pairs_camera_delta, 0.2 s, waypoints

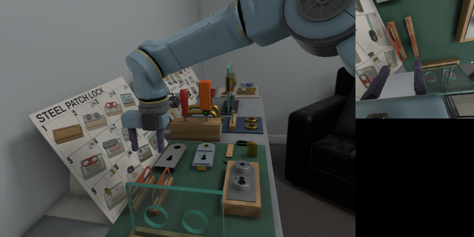R -45 67 587, 8 94 33, 96 2 -27, 56. Base. Camera 403, -8 -94 -34

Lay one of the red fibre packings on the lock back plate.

position x=+1 y=+12 z=+4 grip=-39 | base forward=+0 left=+0 turn_left=+0.0
